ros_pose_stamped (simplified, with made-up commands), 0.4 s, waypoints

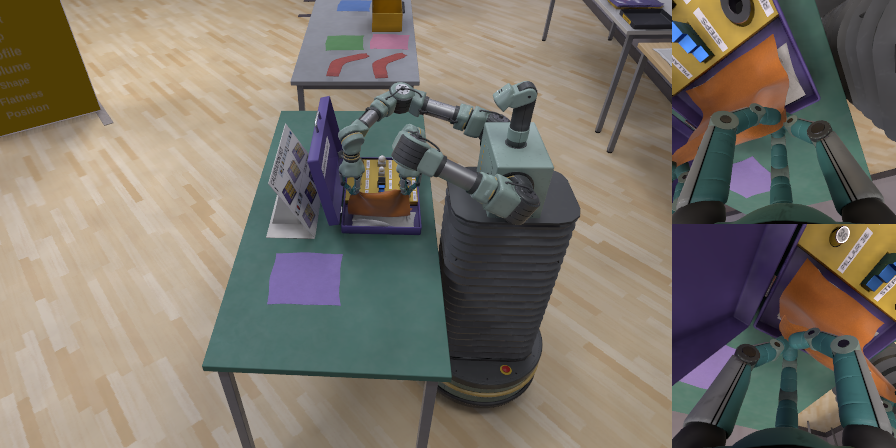R 565 -93 159, 0 0 -100, -100 0 0, 0, tips 0 0 146, 14 7 139, 0 9 147. L 355 -92 162, 0 0 -100, -100 1 0, 0, tips 0 0 146, 13 -5 139, -1 -9 147. Base. Camera 478 1462 1354, 8 -75 -66, -100 -7 -4
right_pose: {position: {x: 0.5649, y: -0.0925, z: 0.1592}, orientation: {x: 0.708, y: -0.706, z: 0.000, w: 0.001}}
right_gripper: {position: 0.0002}
right_thumb: {thumb_x: 0.0000, thumb_y: -0.0003, thumb_z: 0.1460}
right_index: {index_x: 0.0136, index_y: 0.0067, index_z: 0.1393}
right_middle: {middle_x: 0.0005, middle_y: 0.0088, middle_z: 0.1475}
left_pose: {position: {x: 0.3551, y: -0.0922, z: 0.1625}, orientation: {x: -0.705, y: 0.710, z: -0.001, w: 0.000}}
left_gripper: {position: 0.0000}
left_thumb: {thumb_x: 0.0000, thumb_y: -0.0001, thumb_z: 0.1462}
left_index: {index_x: 0.0131, index_y: -0.0052, index_z: 0.1391}
left_middle: {middle_x: -0.0006, middle_y: -0.0093, middle_z: 0.1472}
base: {forward: 0.0000, left: 0.0000, turn_left: 0.000}

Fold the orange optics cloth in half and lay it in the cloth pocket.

right_pose: {position: {x: 0.5652, y: -0.0732, z: 0.1405}, orientation: {x: 0.708, y: -0.706, z: 0.000, w: 0.001}}
right_gripper: {position: 0.0292}
right_thumb: {thumb_x: 0.0000, thumb_y: 0.0276, thumb_z: 0.1247}
right_index: {index_x: -0.0014, index_y: -0.0011, index_z: 0.1304}
right_middle: {middle_x: 0.0338, middle_y: -0.0192, middle_z: 0.1108}
left_pose: {position: {x: 0.3548, y: -0.0731, z: 0.1441}, orientation: {x: -0.705, y: 0.709, z: 0.000, w: 0.000}}
left_gripper: {position: 0.0287}
left_thumb: {thumb_x: 0.0000, thumb_y: -0.0285, thumb_z: 0.1239}
left_index: {index_x: -0.0015, index_y: 0.0011, index_z: 0.1307}
left_middle: {middle_x: 0.0325, middle_y: 0.0189, middle_z: 0.1110}
